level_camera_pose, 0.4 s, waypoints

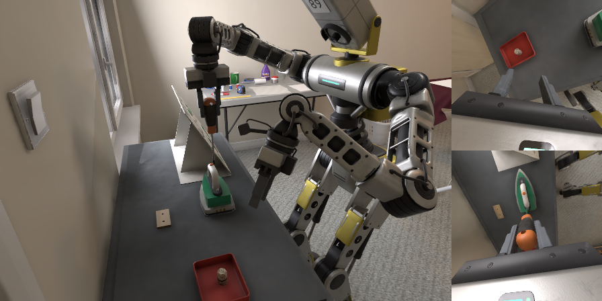R -55 254 783, 1 100 1, 97 -1 25, 33. L 56 381 548, -37 91 -18, 36 32 88, 54. Base. Camera 574, -2 43 90, 100 4 0
R486563446501600501597499525033 L514595387463591482536532588054 B500500500

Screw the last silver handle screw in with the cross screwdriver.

R488576441500600501594500535000
